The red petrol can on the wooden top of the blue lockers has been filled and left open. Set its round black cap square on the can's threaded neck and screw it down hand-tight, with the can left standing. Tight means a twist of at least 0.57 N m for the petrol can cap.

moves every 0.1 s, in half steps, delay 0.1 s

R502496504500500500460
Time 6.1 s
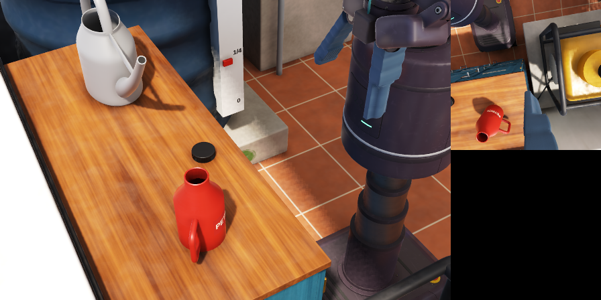C543 R550642420499600500547500412116e571540470

R496496507500500500460
R490500515499500502460
R476504527496502502471
R460508543493504502500
R442518555489508506500
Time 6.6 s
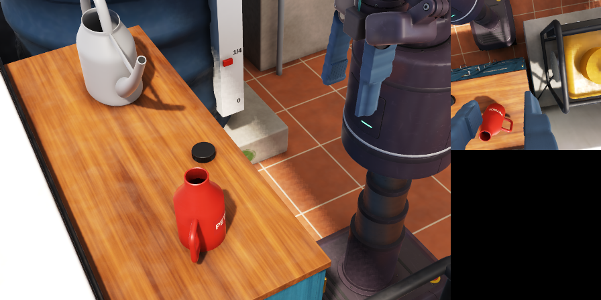C543 R544644425499600497546498411070e568540476

R435524560484512512500
R432526563478516516500
R428528565477520517500
R429532563480524517500
R431536562483528517500
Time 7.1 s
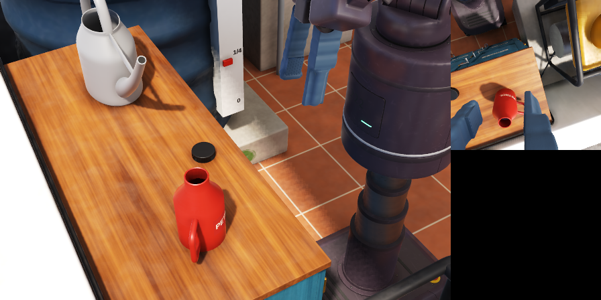C543 R525652442485597480532486406070e564541496

R432542563487532515500
R434540564492534509500
R436544564496534505500
R435548563499534502500
R439550561497534500500
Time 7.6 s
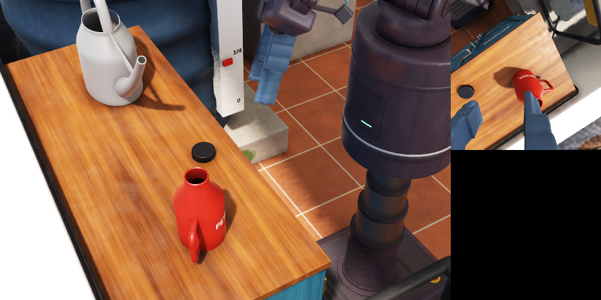C543 R507665458474594479505479402070e558547501

R438556563498536499500
R440558560498536496500
R442560558498534493500
R447562555498530490500
R448564553496528486500
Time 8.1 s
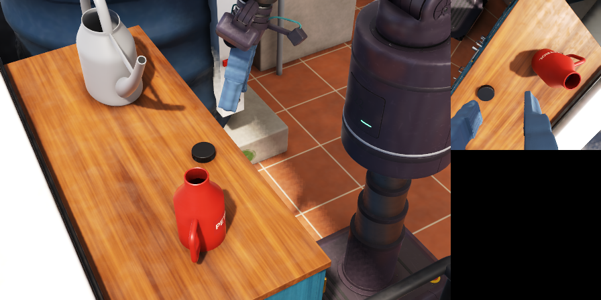C543 R490682474475595484473477406070e538557504

R454568550495526485500
R454570547495524485500
R458574543496518486500
R463578539498514487500
R468570533497510492500
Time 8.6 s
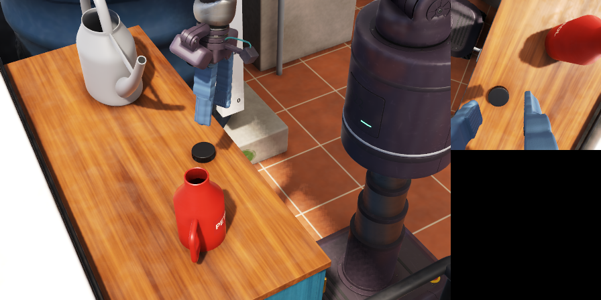C543 R478702486487598482453479414070e514574515

R479560524498506496500
R486544517500504500500
R491528508502502501500
R497512503
R502502501
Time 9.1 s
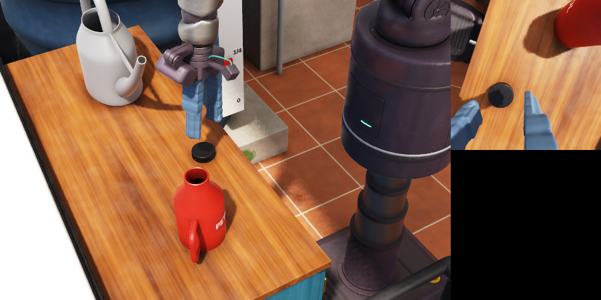C543 R474714490490598482450479416070e506584518

hold
hold
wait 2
R503496500
R504494498
hold
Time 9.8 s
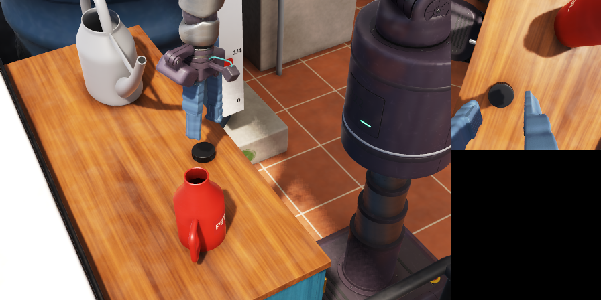C543 R474714490489598482450479416070e506584518

hold
R502500501
R498518506
R495540512
R495564512
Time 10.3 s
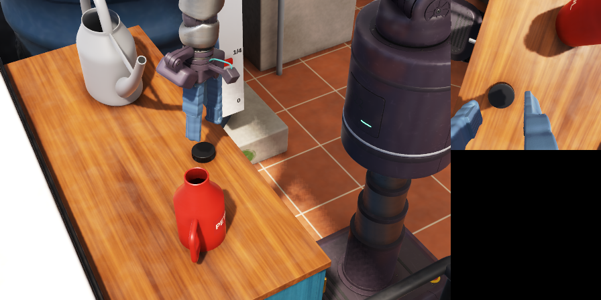C543 R473718491490598482450479416070e504587519

R496574507
R500560503502500501500
R504540501
R506522502
R505512504
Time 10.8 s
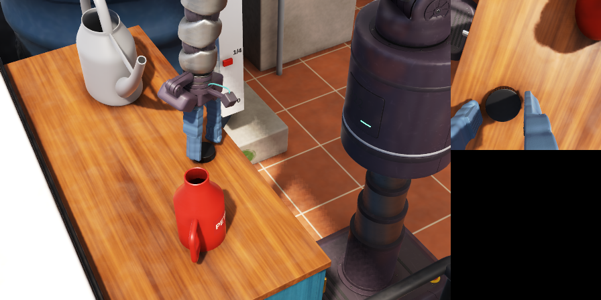C543 R473733493490598482450480416070e498600519

R505504504
hold
hold
hold
R501498498500500500460
R501498498500500500460
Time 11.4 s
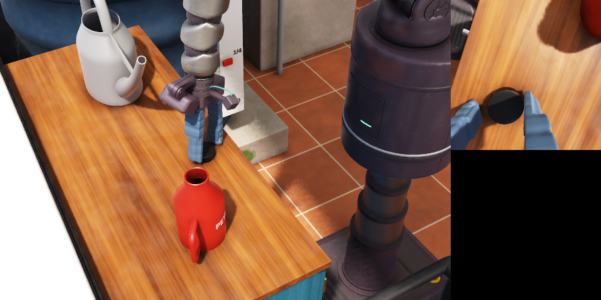C543 R473734493490598482450480416070e498601519

R503496500500500500460
R503496500500500500490
R503496500500500500490
R502498501500500500490
R502494501
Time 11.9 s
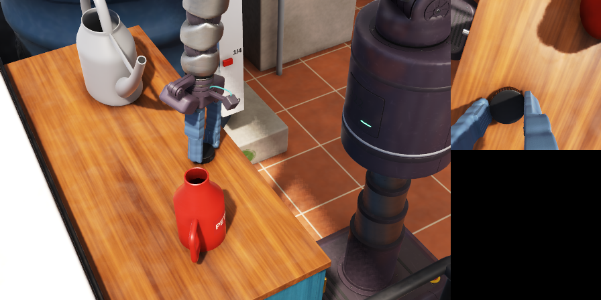C543 R473734493490598482450480416055e498601519

R501486498
R503472497502500501500
R503458497500498503500
R502444494503490508500
R506434490508476515500
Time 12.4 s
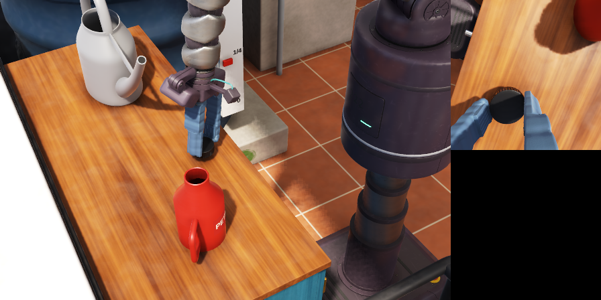C543 R473726493487598483453479414055e502593517

R515434486516456522500
R519434482523440525500
R518436479527428526500
R522440477527424524500
R521442476525422517500
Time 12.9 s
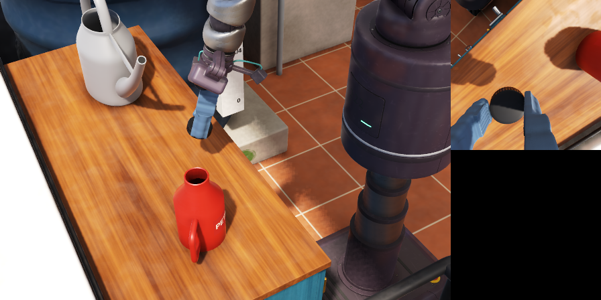C543 R477708487471595491512494401055e519577500

R522444474525420511500
R522448474523420507500
R521448470522422506500
R521450470524420503500
R518452468526420501500e507472532
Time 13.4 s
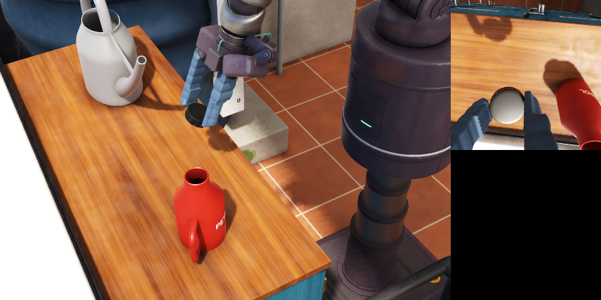C543 R483694480469595490576518438055e530566501

R516456466527420497500e494482534
R517460465529420491500e482494527
R514462462532420488500e474506512
R511466459533420486500
R507470458533418483500
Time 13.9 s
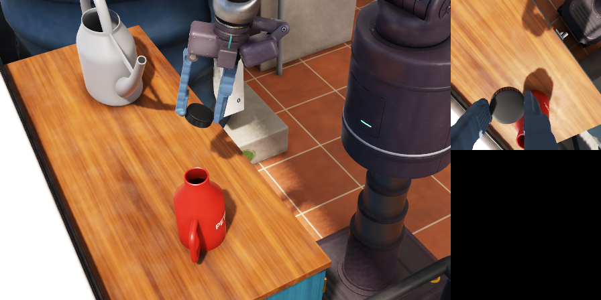C543 R486683470482598498598518513055e526565507

R507476456531418479500
R505482454530418478500
R501486450525418480500
R499490449523420480500
R498498448517422480500
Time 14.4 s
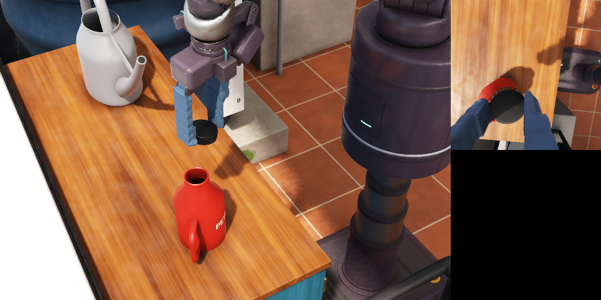C543 R486679457499599514560489579055e521571484

R495504451511428481500
R493508457507438485500
R496508470502456491500
R497504482498472496500
R498502493498486499500
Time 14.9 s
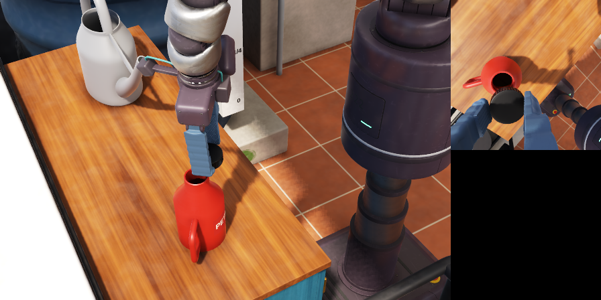C543 R485681447502598522513478597055e522577465

R500498497498494499500
hold
hold
hold
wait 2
R500498506
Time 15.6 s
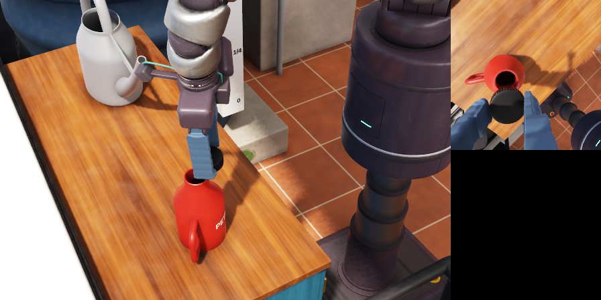C543 R485681446502598521510479597055e522577465

hold
hold
hold
R492500503
R481504507
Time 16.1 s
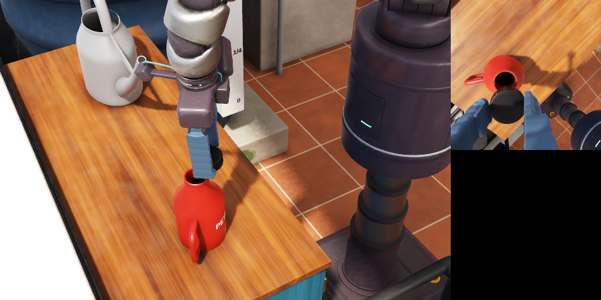C543 R484681447503598521510479597055e522578465

R477514509
R477524509
R483530507
R492528503
R500520503
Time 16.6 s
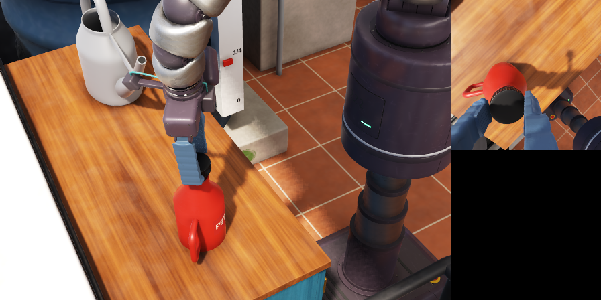C543 R479688448503598521510478597055e518584462

R502512504
R502510504
R500512503
R502512501
R502512501
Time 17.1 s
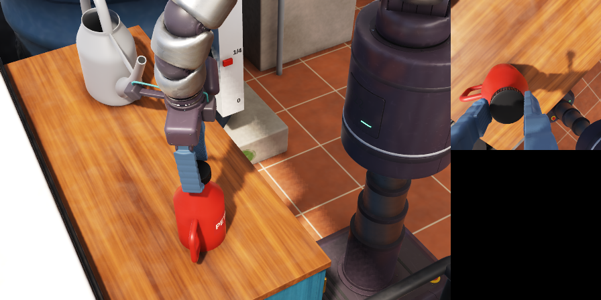C543 R479693448503598521510478597055e518586462

R502510501
R500508503
hold
hold
R502506501499510502500
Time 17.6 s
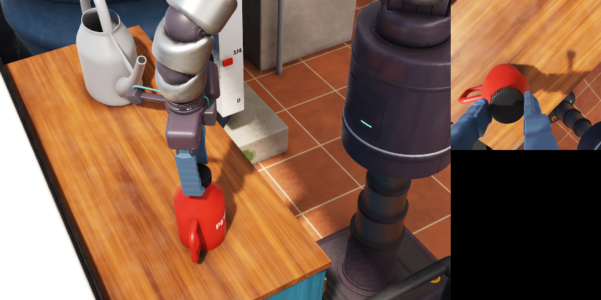C543 R479694448502598521510479597055e517587462

R504506501499520502500e502518494
R508508499500534500500
R513510498502546501500
R514510496502562501500
R515512495502574501500
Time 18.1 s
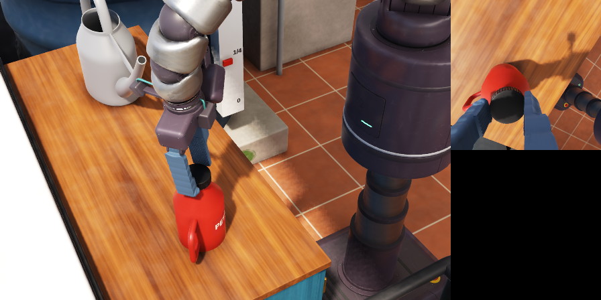C543 R481694447510598518545479587055e518591460

R515512492502578501500e497526497
R513512488502578501500e492516506
R512512486502580501500e488512511
R509512487502580501500e484506518
R506512484500578500500e478498529
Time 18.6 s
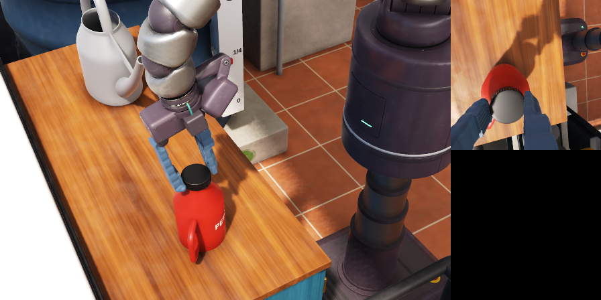C543 R485694444519598508591480535055e516593463

R503512484500578500500e484498531
R500510482500580500500e485496532
R497510482500580500500e483494535
R495510485500580500500e487496536
R492510485500578500500e490494536
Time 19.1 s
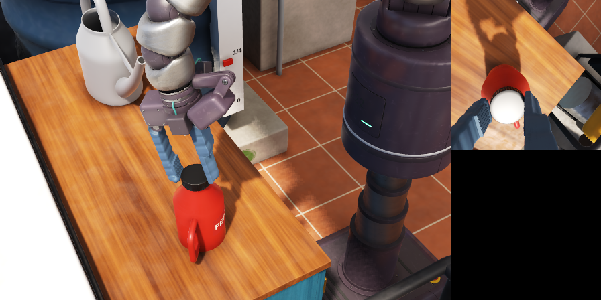C543 R484694439519598493591480465055e512590472

R489510485500578500500e491494535
R488510487500580500500e495498533
R486510488500580500500e494494532
R487510491501578498500e496492526
R485510495500578497500e496496523
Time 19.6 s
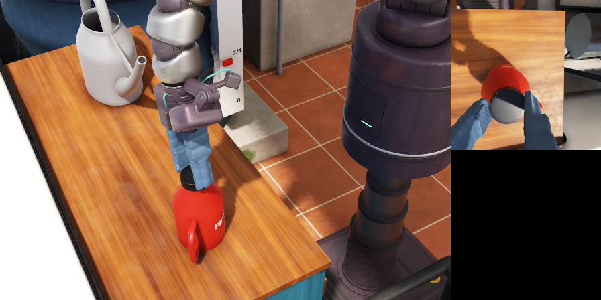C543 R481695435508598482544480413055e512586482

R484510497500578497500
R484510500500578497500
R485510503498578499500
R485510505500580500500
R486510509501578498500
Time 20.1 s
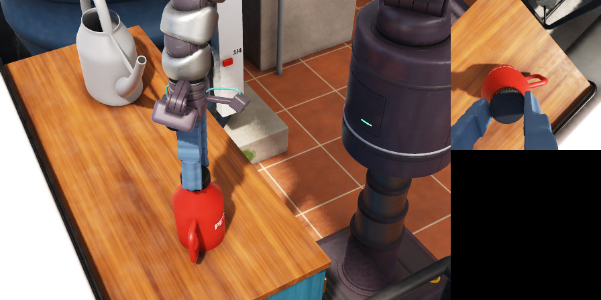C543 R475695434494598480474479406055e513582484

R488510511500574497500
R491512513498568499500
R493514515500562500500
R495514515501556498500
R497516516500550500500
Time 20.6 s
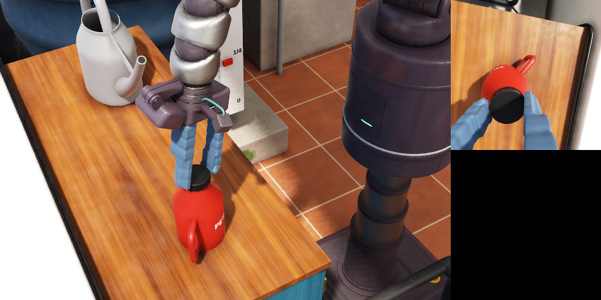C543 R472695437483598487425479438055e515578479

R498518514501544498500
R500520516501540498500
R501520514500538500500
R501522514501534498500
R502522513501532498500
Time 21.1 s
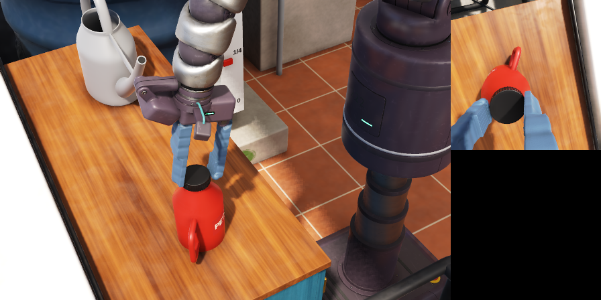C543 R471695439480598493407479469055e517577474

R504522514501530498500
R504522514501530498500
R504522514501528498500
R504522514503528500500
R504522514503526500500
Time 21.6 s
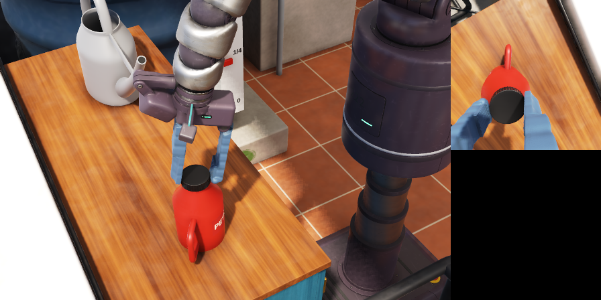C543 R470695440479598498403479492055e518576470

R505522512503524500500
R506520511500520500500
R505518510500516500500
R503514508
R505510507502506501500
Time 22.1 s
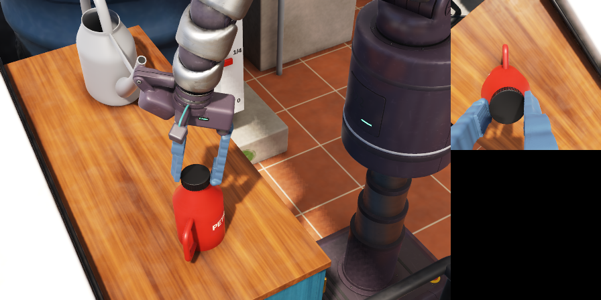C543 R471695441479598501402479505055e519576469

R505510507502506501500
hold
hold
hold
R503504503
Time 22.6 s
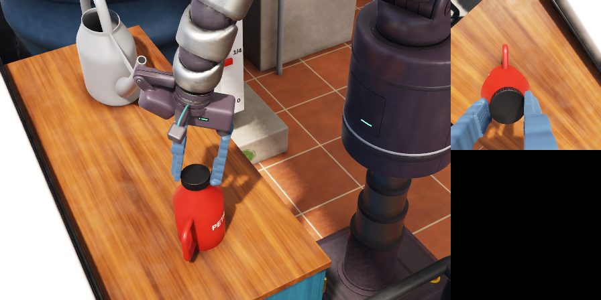C543 R471695442479598501402479507055e519576469

R502498504502500501500
hold
hold
R502498501500500500535
hold
hold
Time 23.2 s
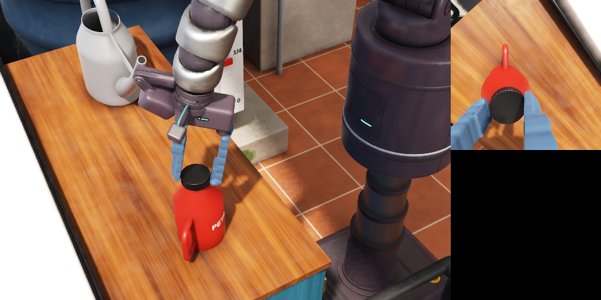C543 R470695442480598501402480507065e519576469

R503496503502500501500
hold
hold
R502498501
R500498500
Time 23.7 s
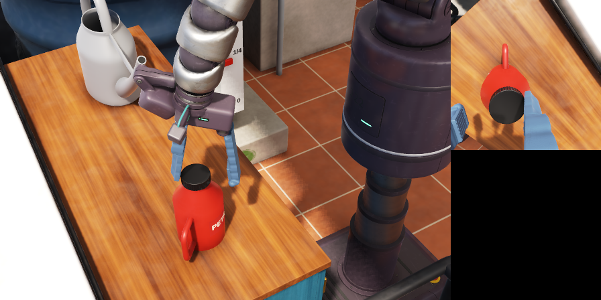C543 R470695442479598502402479507091e519576468

R499494502
R496482502
R497464503
R505432504495500503500
R515406507491498508500
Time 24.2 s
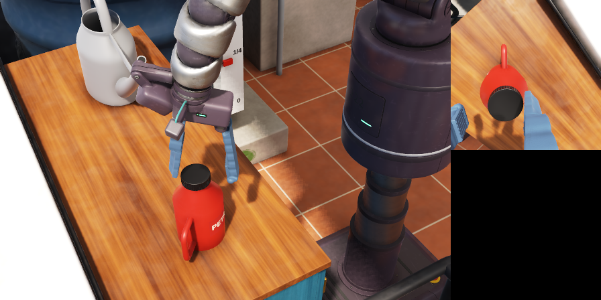C543 R470690442479598501403479507091e521571471

R527396515485498511500
R535406520484498510500e558432574
R530430518489500506500e544454556
R524460513496500502500
R512482505
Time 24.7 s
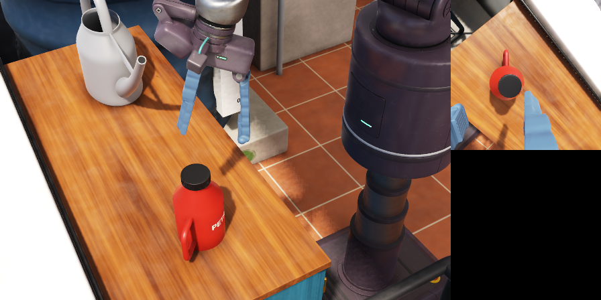C543 R477667446470595489405471509091e535555486

hold
hold
hold
hold
hold
R504496501
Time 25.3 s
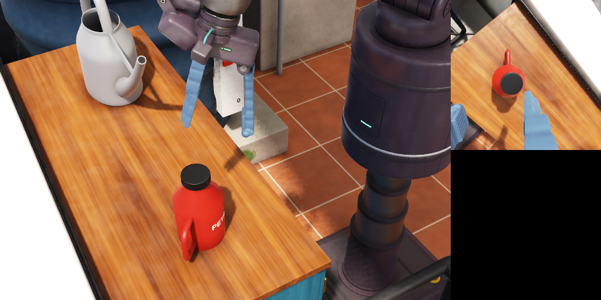C543 R477666446470595489405471508091e535555486

hold
hold
R502498501
hold
hold
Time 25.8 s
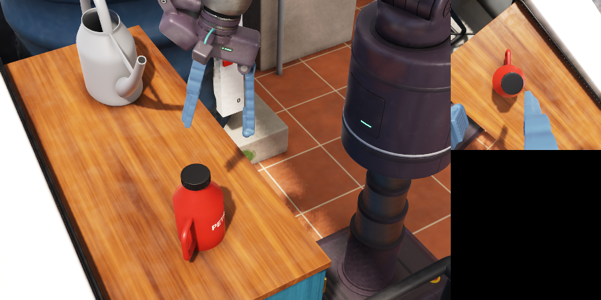C543 R478666446470595490405471508091e535555486

hold
hold
hold
hold
hold
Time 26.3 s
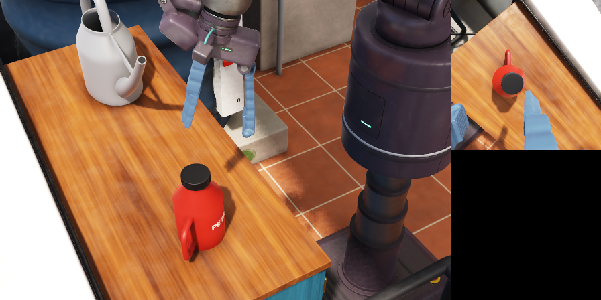C543 R478666446470595490405471508091e535555486

done
